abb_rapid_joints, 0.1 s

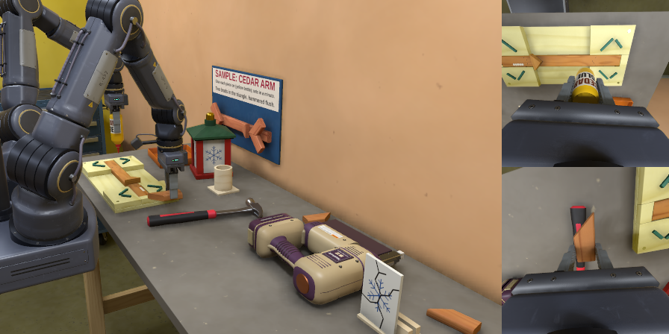R joints -38 40 -13 110 -15 41 47, 391 -36 949, 0 0 -100, 14 99 0, 37. L joints 21 9 -3 105 -21 59 -20, 368 402 1042, 0 0 -100, 10 100 0, 40. Torso joints 569. Base. Camera -51 -1170 1411, 50 81 -31, 85 -52 1
T_ROB_R: MoveAbsJ [-38.1,40.0,-13.3,110.4,-14.6,40.6,47.1], vmax, fine, tool0;
T_ROB_R: g_MoveTo 37.0;
T_ROB_L: MoveAbsJ [21.1,8.9,-3.3,105.5,-21.0,59.0,-20.1], vmax, fine, tool0;
T_ROB_L: g_MoveTo 40.2;
Set_torso [569.1];
Set_base [0.0,0.0,0.0];

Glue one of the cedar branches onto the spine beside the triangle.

T_ROB_R: MoveAbsJ [-44.6,44.8,-14.3,104.5,-9.9,43.4,59.4], vmax, fine, tool0;
T_ROB_R: g_MoveTo 31.1;
T_ROB_L: MoveAbsJ [21.1,8.9,-3.3,105.4,-20.9,59.0,-20.2], vmax, fine, tool0;
T_ROB_L: g_MoveTo 36.4;
Set_base [-0.1,-0.1,0.0];
